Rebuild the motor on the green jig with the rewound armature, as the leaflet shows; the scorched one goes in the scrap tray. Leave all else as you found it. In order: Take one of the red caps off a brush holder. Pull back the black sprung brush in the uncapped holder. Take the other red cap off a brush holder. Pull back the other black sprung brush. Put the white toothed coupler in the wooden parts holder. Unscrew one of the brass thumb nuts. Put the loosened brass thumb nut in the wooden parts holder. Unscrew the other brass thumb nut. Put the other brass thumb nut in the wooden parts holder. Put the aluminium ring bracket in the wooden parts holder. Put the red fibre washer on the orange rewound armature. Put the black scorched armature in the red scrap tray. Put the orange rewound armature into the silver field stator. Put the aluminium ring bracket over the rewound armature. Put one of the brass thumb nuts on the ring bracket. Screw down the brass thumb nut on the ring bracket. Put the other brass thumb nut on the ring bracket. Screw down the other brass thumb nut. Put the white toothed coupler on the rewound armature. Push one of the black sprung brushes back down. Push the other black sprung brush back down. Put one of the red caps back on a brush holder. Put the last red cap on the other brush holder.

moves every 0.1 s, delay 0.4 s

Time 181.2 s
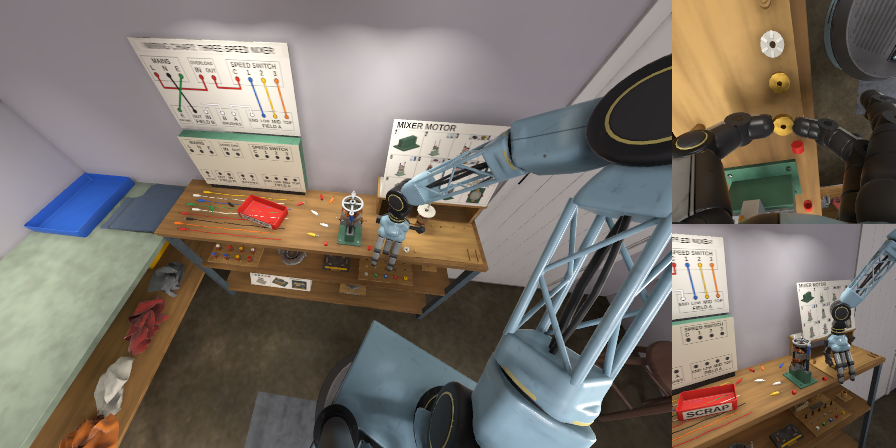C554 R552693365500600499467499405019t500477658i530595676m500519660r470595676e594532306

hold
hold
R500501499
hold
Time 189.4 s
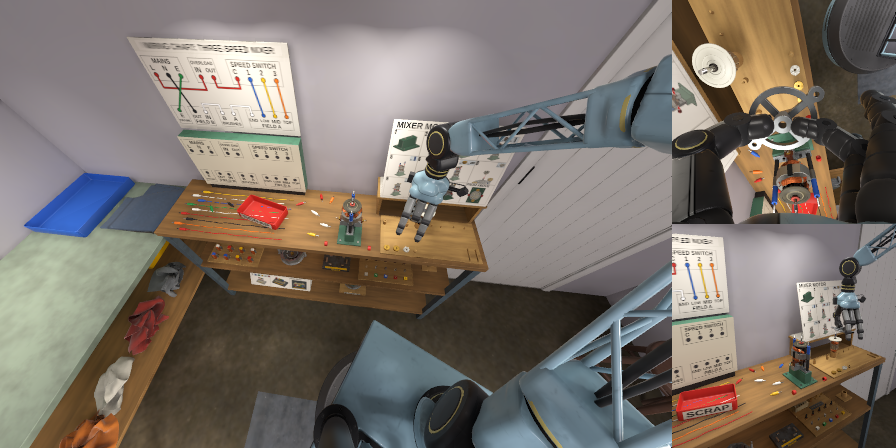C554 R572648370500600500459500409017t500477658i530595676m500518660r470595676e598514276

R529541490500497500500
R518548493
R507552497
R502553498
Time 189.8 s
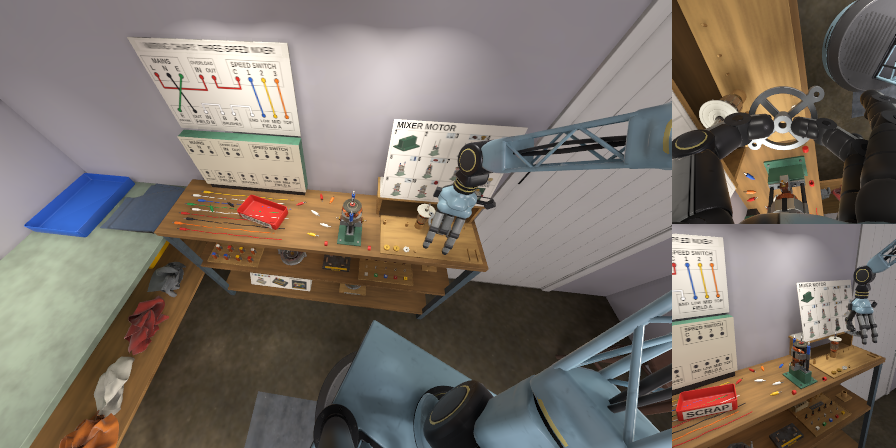C554 R593657364500600500465500406017t500477658i530595676m500518660r470595676e607516272

R499547498
R498538499
R498528499
R499520499
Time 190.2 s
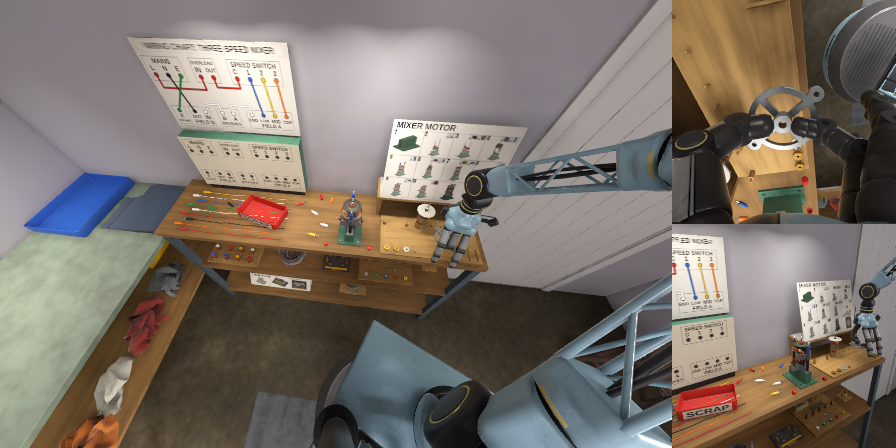C554 R602674361499600499468499405017t500477658i530595676m500518660r470595676e617525280

R499513499
R499508499t500505497i500499500m500492496r500499501
R499505499t500503498m500495498
Ri500502499m500496498r500502499
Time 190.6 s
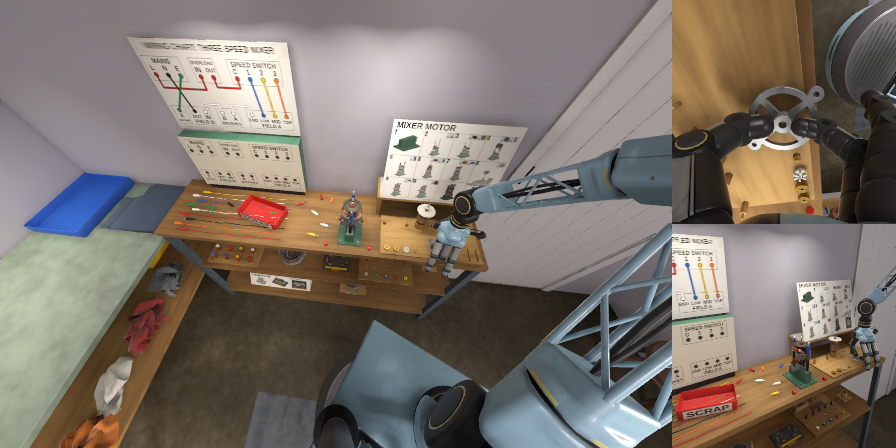C554 R602694361499600499468499405017t500477658i530595676m500518660r470595676e620533290

Rt500503499i500505498r500504498
Ri500505498r500505497
hold
Rt500501499i500499500m500498499r500499500
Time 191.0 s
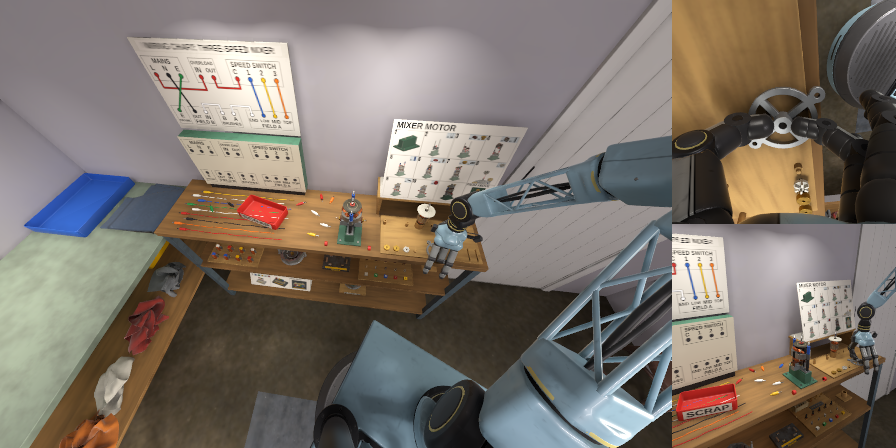C554 R602698361500600500468500405018t500477658i530594676m500518660r470595676e620535293

Rt500499500i500497501m500501500r500497502
hold
Rt500499500m500501500
R500495499t500499500
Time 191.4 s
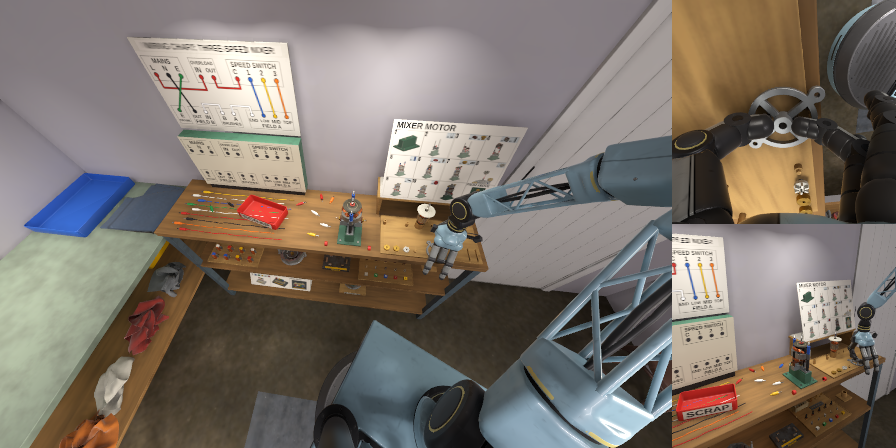C554 R602698361500600500468500405018t500477658i530599674m500518660r470599674e620535293

R500487499
R499473499t500499500
R499461500t500500501i500512494m500501500r500513493
R500453500t500501501i500516491r500517490
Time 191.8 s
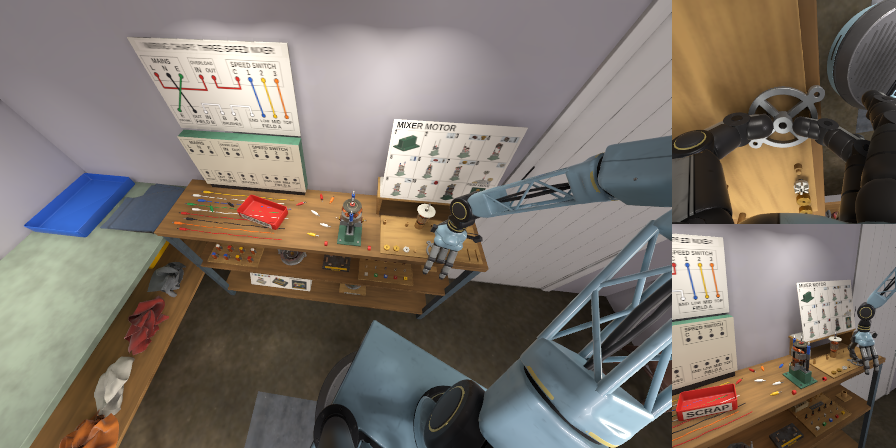C554 R602698361500600500468500405020t500476657i530596675m500520660r470597676e620535293

R499449500t500501500i500516490r500518489
R494448501i500515490r500516489
R487449503i500511492r500512491
R476456507500506500500i500509493r500507494
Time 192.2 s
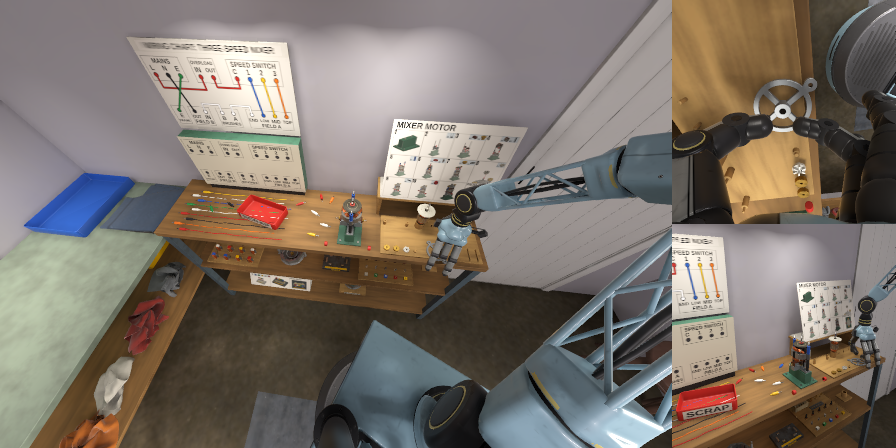C554 R602687361500600500468500405021t500475658i530599674m500520660r470599674e619529286

R466463511500514500500
R456472513499518500500r500502498
R452479514499518500500
R451483515500517501500i500501499r500504496
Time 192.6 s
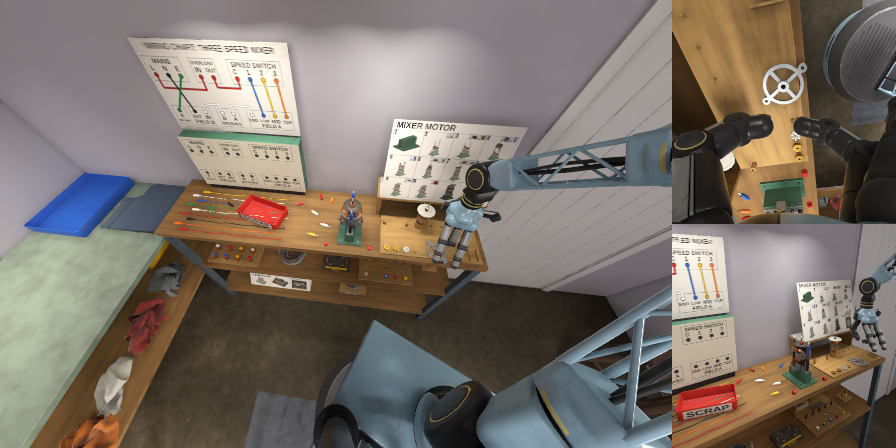C554 R600665362500600500468500405021t500476658i530619661m500521660r470621660e612520274

R451483514500517501500
R451484514500518500500
R450485515500519500500r500504496
R449487515500521500500
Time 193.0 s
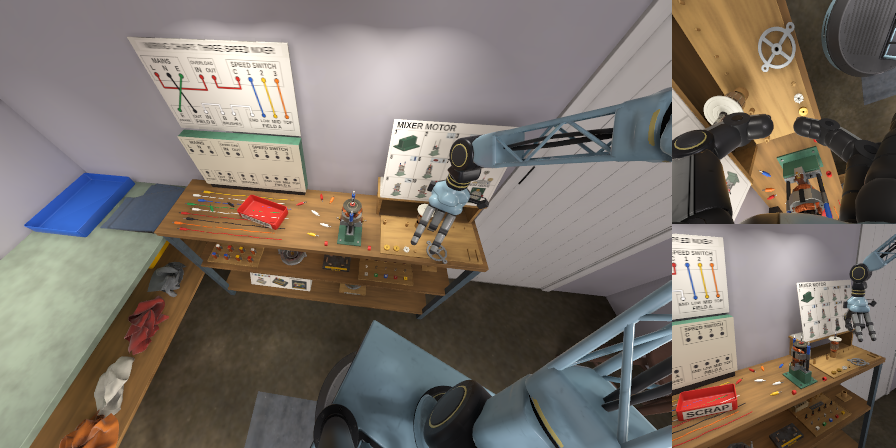C554 R583652367501600500446500416021t500476658i530624658m500521660r470622659e600514274

R450489514500522500500r500503497
R449493515500524500500
R448496515500525500500
R448498515501527500500
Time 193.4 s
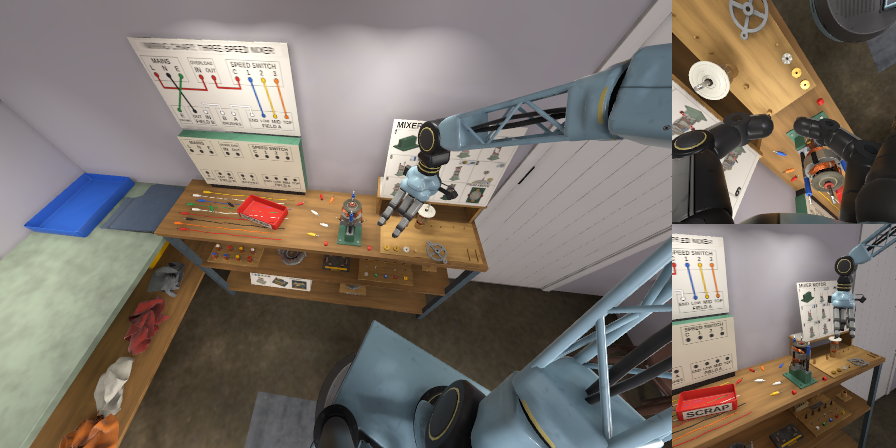C554 R562645373500600500426500433021t500476658i530625657m500521660r470622660e590513278

R449499514501528500500
R452501513501528500500r500503497
R456504512500527501500
R470515507500518501500
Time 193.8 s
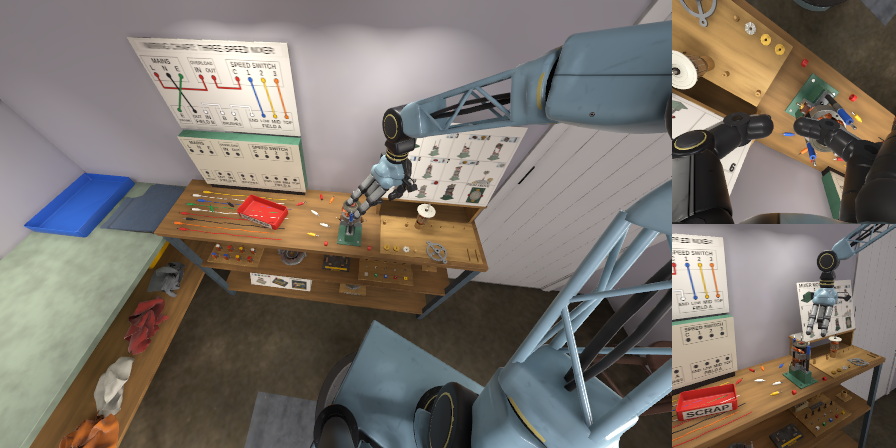C554 R540642380500600499407500463021t500476658i530625657m500521660r470621660e579515286

R485527502501507500500r500503497
R496529500
R499522499
R501516499r500503497
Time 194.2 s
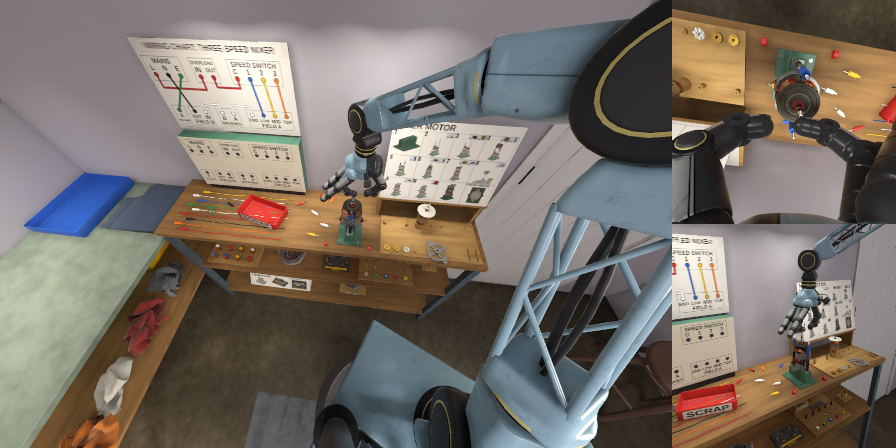C554 R519642385500600499400500504021t500476658i530625657m500521660r470620661e568518295

R501514498
R499510499r500506495
R499504499r500507494
Rr500505496
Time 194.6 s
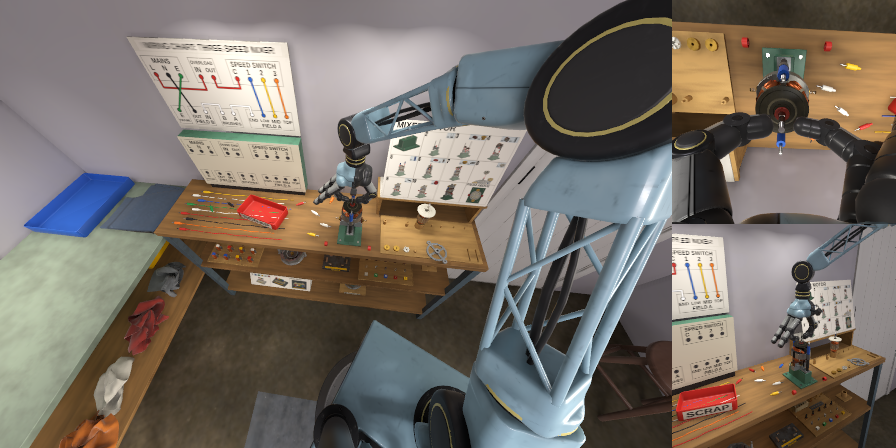C554 R515652386500600500401500511021t500476658i530625657m500521660r470619662e566522301

Rr500503497
Rt500501500m500499500
R500500498t500505500m500495500
hold
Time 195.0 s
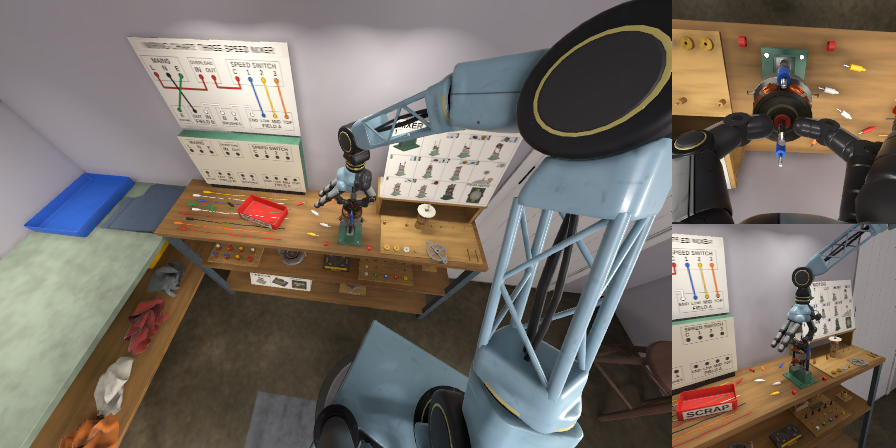C554 R515656387500600500401500511021t500476658i530625657m500521660r470622660e565523303

Rt500504500m500495500
Rt500499500m500498500
Rt500500499i500498502m500497498r500498502
Rt500502499i500493506m500495497r500493506
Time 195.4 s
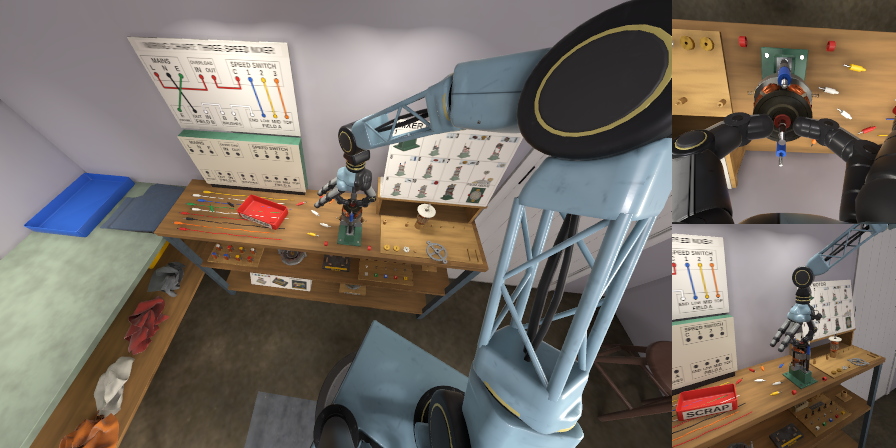C554 R515656386500600500401500510018t500478658i530625657m500519660r470624657e566523302

Ri500493506r500493506
Rt500503499i500492506r500492506
Ri500492506r500492506
Ri500492506r500492506
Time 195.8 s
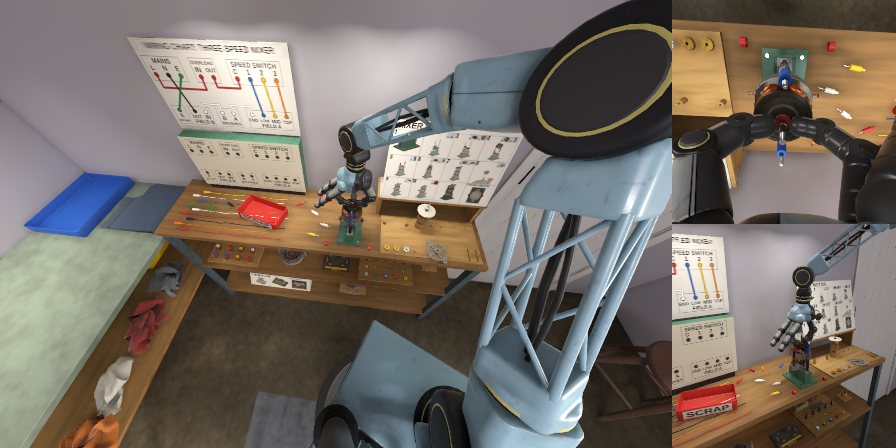C554 R515656386500600500401500510014t500479658i530625657m500516660r470624657e566523302

R500497499i500492505r500492505
R500493499i500493505r500492505
R500487499t500503499i500494504m500496499r500494504
R499483499i500495503r500494504
